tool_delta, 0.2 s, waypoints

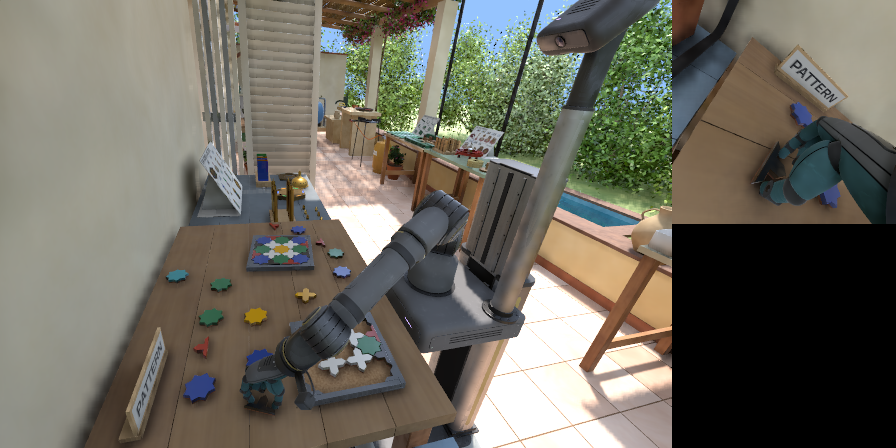R -99 548 367, 0 100 0, -98 0 19, 21, tips 12 16 105, 13 63 105, 5 37 62. Base. Camera 561, 3 43 90, 100 -7 0

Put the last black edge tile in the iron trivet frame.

R500500500500500500494t500505500i500494500m500500499
